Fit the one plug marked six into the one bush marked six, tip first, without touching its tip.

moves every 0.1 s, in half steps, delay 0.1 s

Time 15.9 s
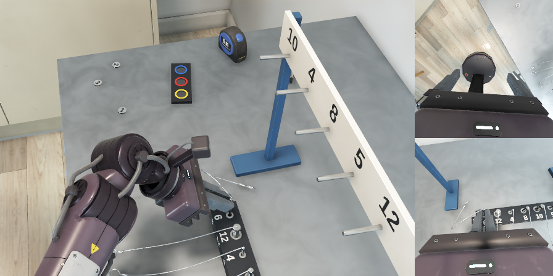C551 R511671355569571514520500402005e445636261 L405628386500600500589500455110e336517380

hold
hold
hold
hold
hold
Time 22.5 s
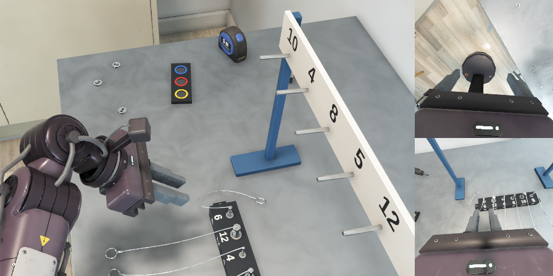C551 R493657351571569515520501402022e452624253 L405628386500600500589500455110e336517380

hold
hold
hold
hold
hold
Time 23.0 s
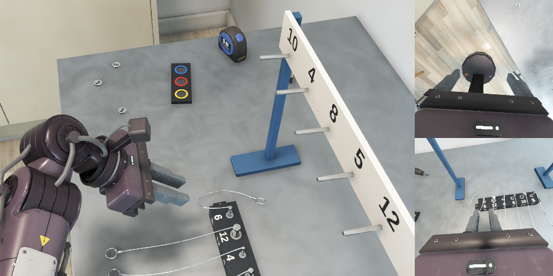C551 R493657351571569515520501402022e452624253 L405628386500600500589500455110e336517380

hold
hold
hold
hold
hold
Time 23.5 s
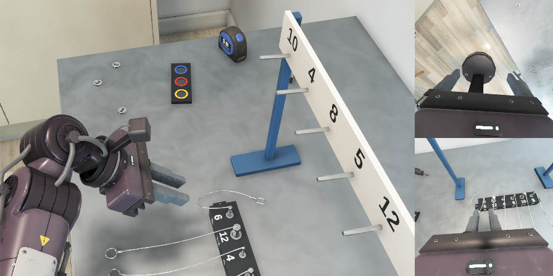C551 R493657351571569515520501402022e452624253 L405628386500600500589500455110e336517380

hold
hold
hold
hold
hold
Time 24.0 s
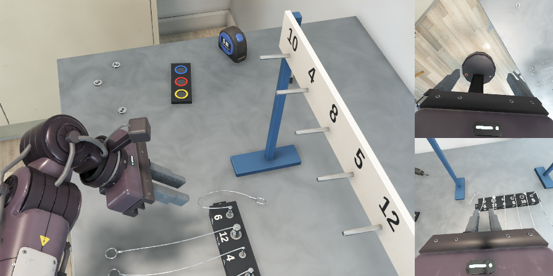C551 R493657351571569515520501402022e452624253 L405628386500600500589500455110e336517380

done
